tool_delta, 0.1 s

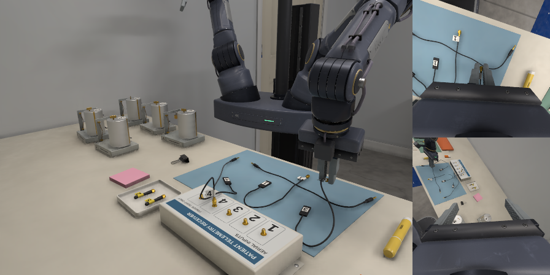R -127 -125 1021, -11 59 -80, -90 -40 -17, 110. L 247 287 574, 13 95 26, 80 5 -60, 8. Camera 346, -1 32 95, 100 4 0

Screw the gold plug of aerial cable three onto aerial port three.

R500500500500500500500 L476483487500477513492
